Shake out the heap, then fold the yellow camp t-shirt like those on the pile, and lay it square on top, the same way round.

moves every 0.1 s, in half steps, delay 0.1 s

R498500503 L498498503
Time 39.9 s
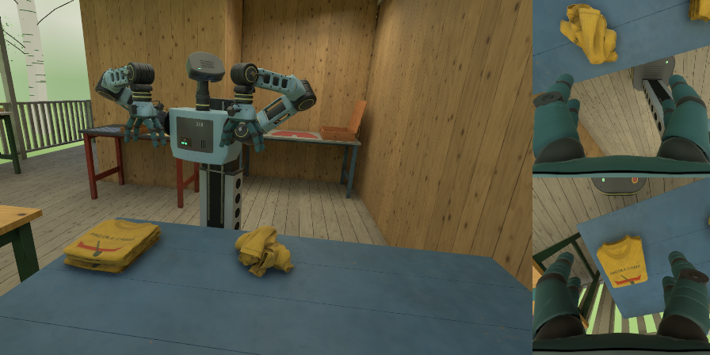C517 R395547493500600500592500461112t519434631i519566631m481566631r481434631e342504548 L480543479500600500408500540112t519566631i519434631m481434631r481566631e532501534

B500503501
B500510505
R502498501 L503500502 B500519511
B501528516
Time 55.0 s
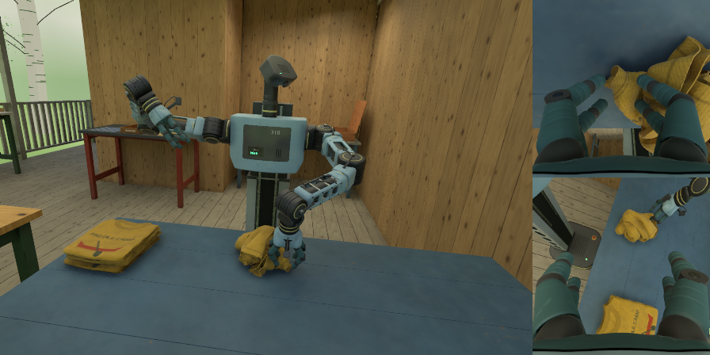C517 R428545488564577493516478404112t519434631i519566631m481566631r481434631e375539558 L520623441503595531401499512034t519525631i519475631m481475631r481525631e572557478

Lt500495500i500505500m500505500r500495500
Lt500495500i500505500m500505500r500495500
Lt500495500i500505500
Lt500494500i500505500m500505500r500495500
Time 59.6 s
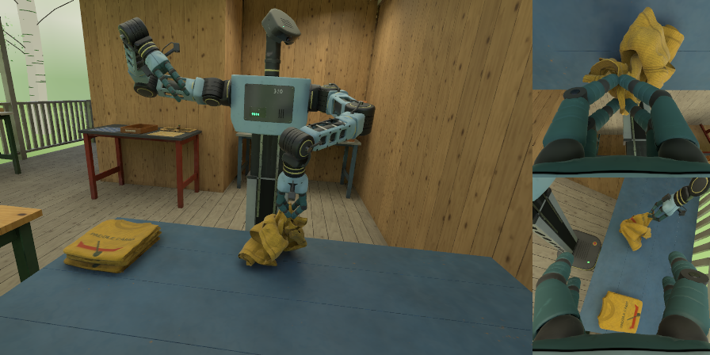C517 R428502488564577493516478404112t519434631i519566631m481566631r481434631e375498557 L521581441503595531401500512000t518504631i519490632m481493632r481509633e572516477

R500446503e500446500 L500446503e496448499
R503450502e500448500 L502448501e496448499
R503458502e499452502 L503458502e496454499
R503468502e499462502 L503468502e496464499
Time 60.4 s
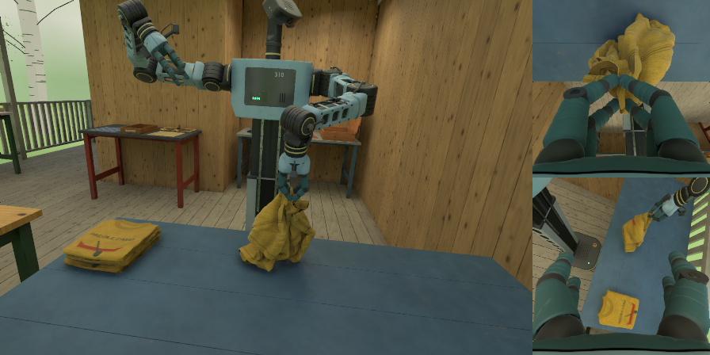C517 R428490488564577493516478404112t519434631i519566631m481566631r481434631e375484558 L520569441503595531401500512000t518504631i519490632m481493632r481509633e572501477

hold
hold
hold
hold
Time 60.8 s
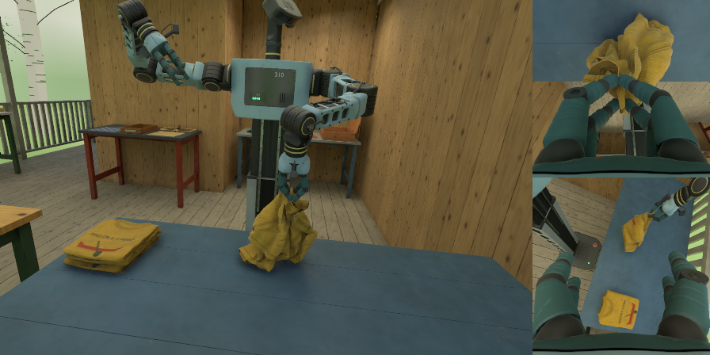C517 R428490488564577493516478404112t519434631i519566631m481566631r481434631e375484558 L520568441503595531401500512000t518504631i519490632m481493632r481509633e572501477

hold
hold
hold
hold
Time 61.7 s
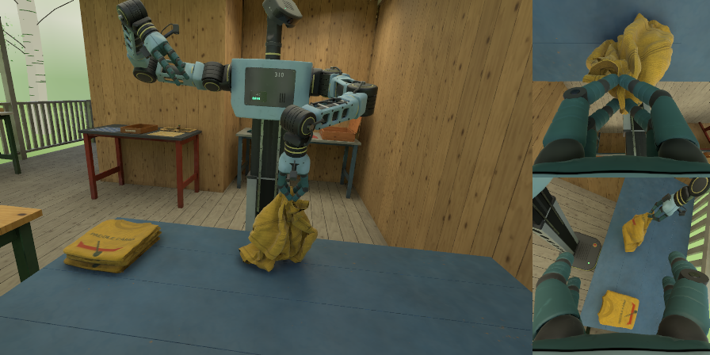C517 R428490488564577493516478404112t519434631i519566631m481566631r481434631e375484558 L520568441503595531401500512000t518504631i519490632m481493632r481509633e572501477

hold
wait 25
Re501500498
Re501500498
Re501500498
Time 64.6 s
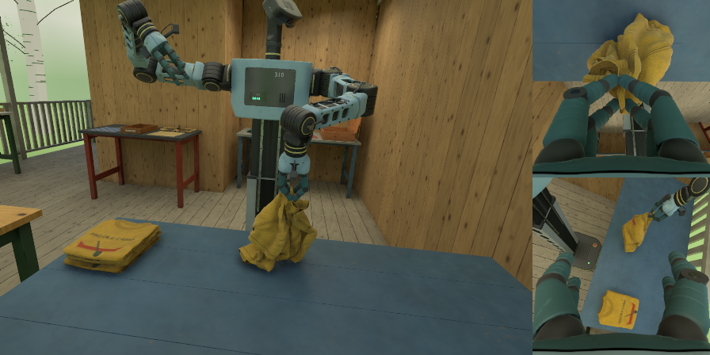C517 R428490488564577493516478404112t519434631i519566631m481566631r481434631e375484558 L520568441503595531401500512000t518504631i519490632m481493632r481509633e572501477

Re501498498
Re501498498
Re501498498
Re501498498
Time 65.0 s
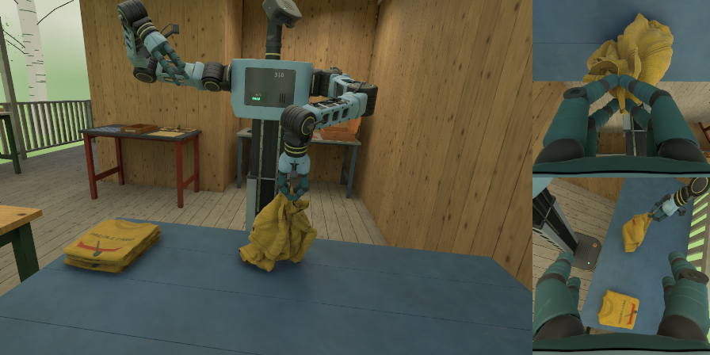C517 R428490488564577493516478404112t519434631i519566631m481566631r481434631e375484558 L520568441503595531401500512000t518504631i519490632m481493632r481509633e572501477

Re501498498
Re501498498
Re501498498
R500502503501502498500e500500500 L501488506499504502500
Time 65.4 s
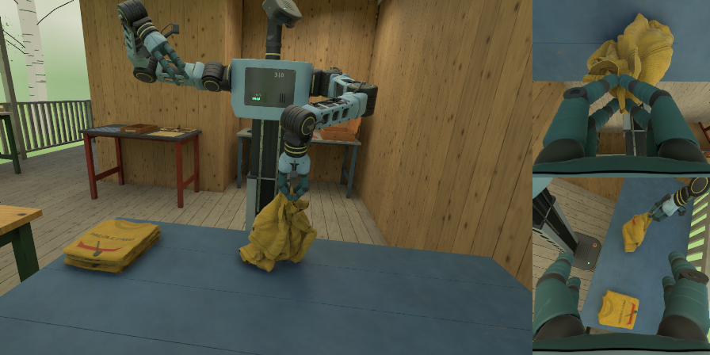C517 R428490488564577493516478404112t519434631i519566631m481566631r481434631e375484558 L520568441503595531401500512000t518504631i519490632m481493632r481509633e572501477

R499506502501502496500e500504503 L498474506498512503500
R496514502500502493500e499508509 L493456510497522505500
R493520500502504490500e499512512 L491442513495530507500
R493524500504504488500e499512512 L489432516496534509500
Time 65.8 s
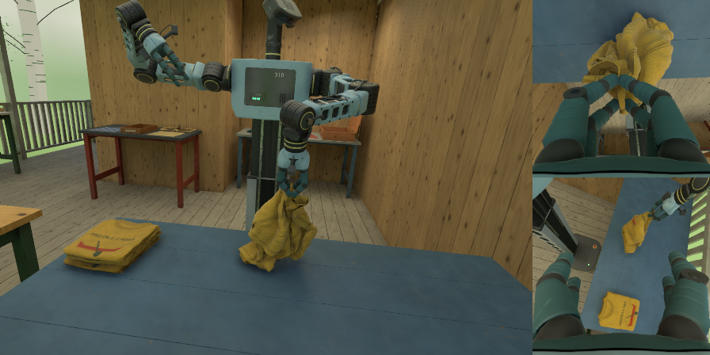C517 R427491488566575493514478403112t519434631i519566631m481566631r481434631e375485559 L520565441504595530402498518000t518504631i519490632m481493632r481509633e573500477

R491524499504504488500e506608460 L489428516496536509500
R491522499504504488500e509620455 L488428514496538509500
R491522499501506488500e512628455 L488430514496538509500
R492524501502506490500e516632455 L488432514496538509500
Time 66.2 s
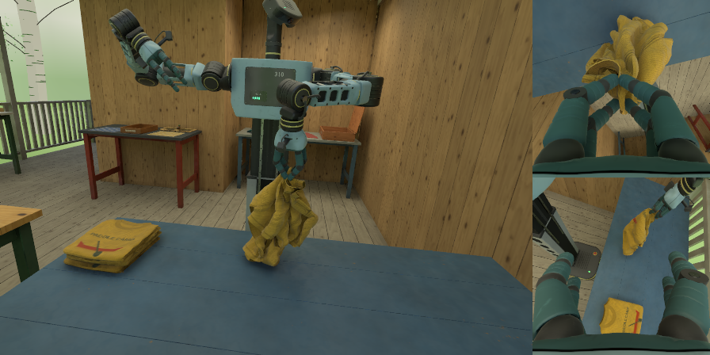C517 R425496487572569493511480403112t519434631i519566631m481566631r481434631e375488561 L517552444505597525408494539000t519504631i519490632m481493632r481509632e575494477

R493524503502508490500e501524516 L489432516496538509500
R492522504502508490500e521628459 L489434516497538508500
R492522504502506490500e525630454 L487436518496538509500
R494520501504504488500e501504513 L487438518496538509500
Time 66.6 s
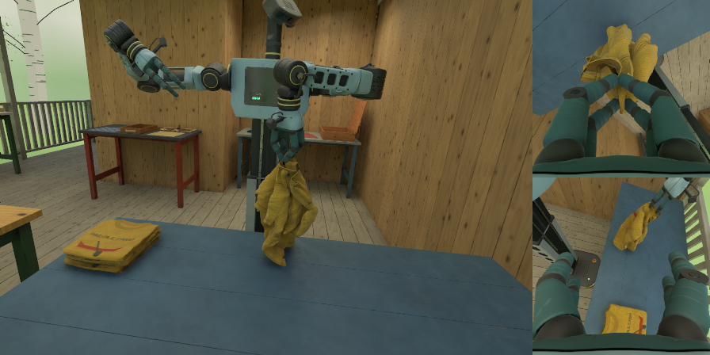C517 R423500487577563492505481402112t519434631i519566631m481566631r481434631e376495562 L515540446505598521421491560000t519503631i519490632m481493632r481509632e576489477

R494522498504504488500e521596463 L489440516496536509500t499468476
R494522498504504488500e533630445 L490442515496536509500
R497518498502502487500e536632442 L489446516496538509500
R498518496505500489500e532600451 L487448515496538509500
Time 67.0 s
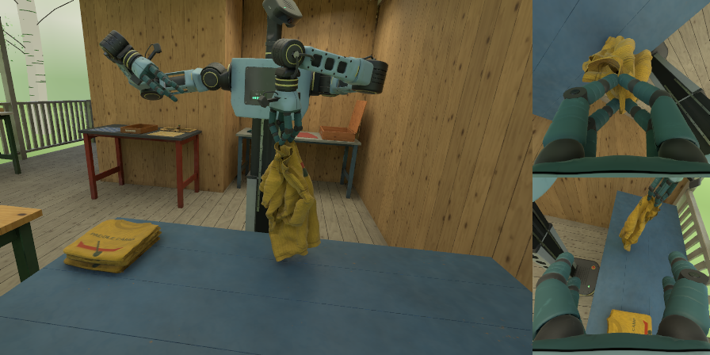C517 R421504487582557489500482402112t519434631i519566631m481566631r481434631e377504563 L512529448504598517437489577000t519503631i519490632m481493632r481509632e576484477

R494516498507502490500e489452519 L487450518496538509500e494474501
R494514498507500490500e480402532 L487452518495538507500e493462503
R496516499505500489500 L487454518495538504500e492462504
R498516499502500490500 L487456518496538502500e483460503
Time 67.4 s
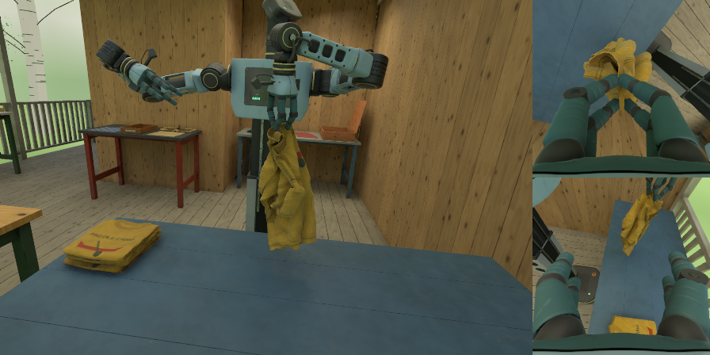C517 R420507487586551490497485401112t519434631i519566631m481566631r481434631e377502566 L509520451502599514458488590000t519503631i519490632m481493632r481509632e576480477

R496516499502502490500 L487456515494538501500e487462505
R494516498502502490500 L487456515494538501500e482462505
R494516501502502490500 L489458516496538499500e485464507
R494514501502502490500 L489456519496538499500t500471478e484460509
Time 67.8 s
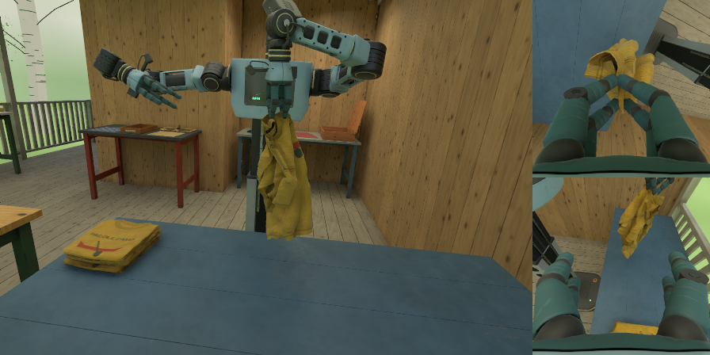C517 R419510486589544490496487401112t519434631i519566631m481566631r481434631e376498567 L506512453504599509481492598000t519501630i519491632m481493632r481509632e573473478

R496514502502502490500 L489458519494538501500e483462507
R496514502502502490500 L486458520494538501500e486464510
R494514501502502490500 L487460518494540501500e485462511
R494514501502502490500 L487462518497540500500e485466511
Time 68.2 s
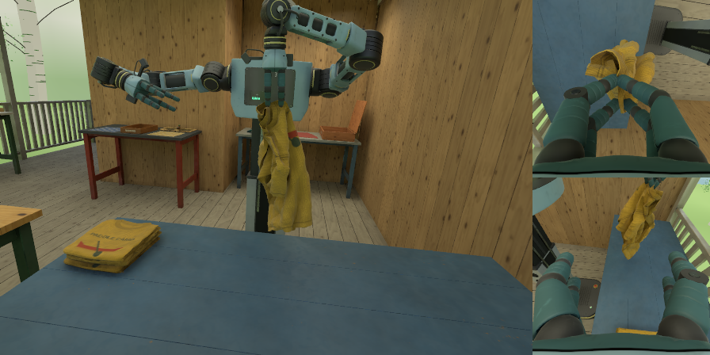C517 R417513486592538490494489401112t519434631i519566631m481566631r481434631e377499567 L504505456506600505505495600000t519501630i519491632m481493632r481509632e571466480

R496514499502500490500 L487462518496538499500
R497514500502500490500 L487462518494538501500e486474510
R497512500502502490500 L487464518494538501500e488470514
R496512502502502490500 L487464518494538501500e488470514
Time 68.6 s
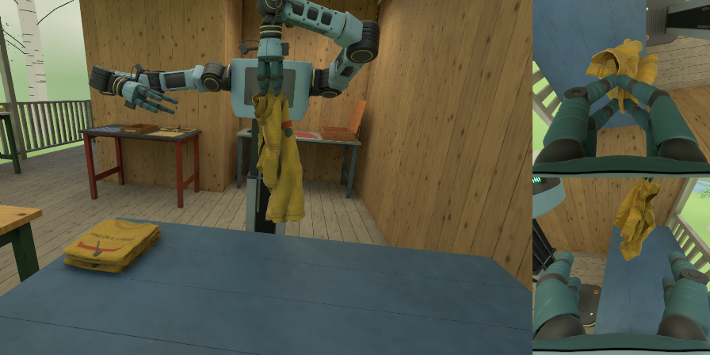C517 R416516485594532490493491401112t519434631i519566631m481566631r481434631e376499567 L501498459506600501529498596000t519501630i519491632m481493632r481509632e569460482

R496512502502502490500 L489466519496538499500e489480509
R496512502502500490500 L489466519494540501500e488486506
R497510500502502490500 L487468518494540501500e489488505
R497510500502502490500 L487470518494538501500e489482509
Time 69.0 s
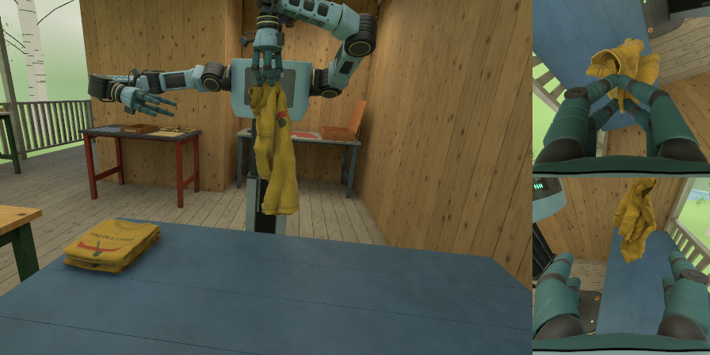C517 R415518485596525490491493401112t519434631i519566631m481566631r481434631e376498566 L498492462506600496551501586000t519501630i519491632m481493632r481509632e567456484

R496510502504502491500 L486472520496538499500e490474515
R496510502504502491500 L488474521494538501500e492476514
R496510502502502490500 L488474521494538501500e493484510
R496510502502500490500e499488492 L489474519494538501500e494490505
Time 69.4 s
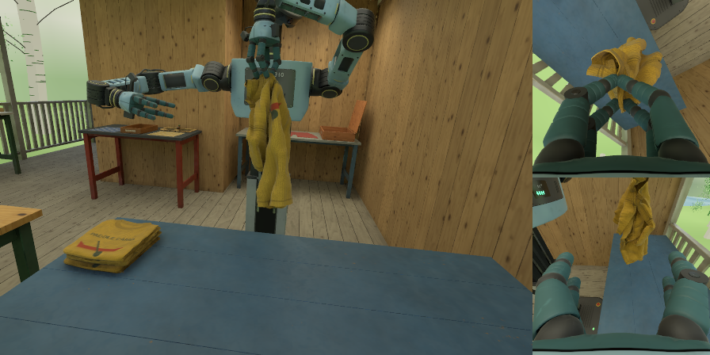C517 R414520485598519489490496401112t519434631i519566631m481566631r481434631e376498565 L495487465504600491570504571000t519501630i519491632m481493632r481509632e566452486

R499508502502500490500e497494493 L489476519496538499500e491494503
R499506502502500490500 L490480518497536500500
R499506502502500490500 L490484518497532500500
R498504499502500490500 L492488514497526500500e497492498
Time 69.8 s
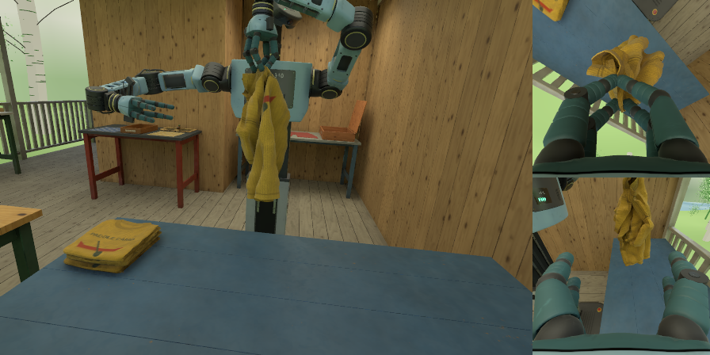C517 R413522485598514488488498401112t519434631i519566631m481566631r481434631e376499565 L493483468501599488585506553000t519501630i519491632m481493632r481509632e564451488

R498502499501498491500 L495488511497520500500e502478494
Re504508488 L499492509497512500500e506474487
Re504504488 Le505482479
R503502500499496494500e502504487 Le504484476
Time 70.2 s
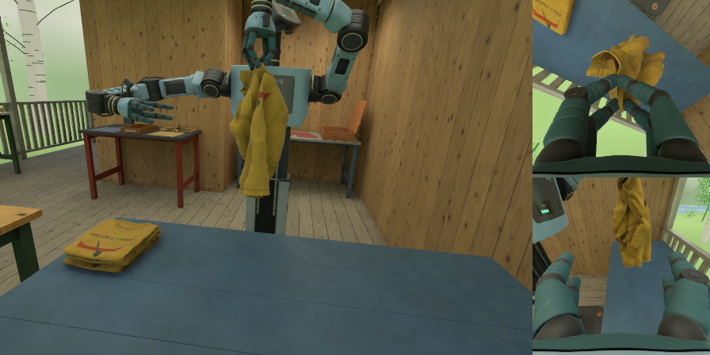C517 R412522485598511487487500401112t519434631i519566631m481566631r481434631e376505566 L491481470499599486591507541000t518501630i519491632m481493632r481509632e563452490

Re502506487 Le504486476
Re504506488 Le503484478
Re504506488 Le503484478
Re504506488 Le503484478
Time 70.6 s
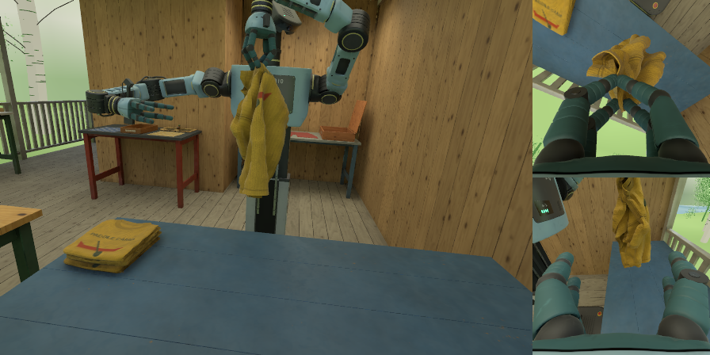C517 R412522485598511487487500401112t519434631i519566631m481566631r481434631e376505566 L491481470499599486591507540000t518501630i519491632m481493632r481509632e563452490

Re504506488 Le503484478
L503498502e503484478
Le503484478
R503498502500500500500
